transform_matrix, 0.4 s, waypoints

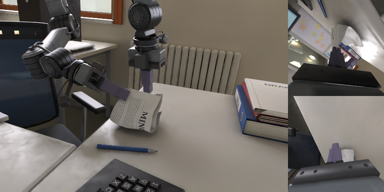R 517 54 77, 10 11 -99, 97 -25 7, 0. L 467 -38 84, 95 -14 -27, -2 86 -51, 2. Base. Camera 599 -557 291, -14 92 -36, 98 18 7
right matrix: 0.239 0.966 0.098 0.517 0.962 -0.249 0.114 0.054 0.134 0.067 -0.989 0.077; gripper: 0.000
left matrix: -0.302 -0.018 0.953 0.467 -0.487 0.863 -0.138 -0.038 -0.820 -0.505 -0.270 0.084; gripper: 0.002
base: 0.000 0.000 0.000

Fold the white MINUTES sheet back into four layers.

right matrix: 0.127 0.988 0.086 0.513 0.984 -0.136 0.113 0.051 0.123 0.070 -0.990 0.074
left matrix: -0.262 0.082 0.962 0.464 -0.291 0.943 -0.159 -0.055 -0.920 -0.321 -0.223 0.088; gripper: 0.000
base: 0.000 0.000 -0.001
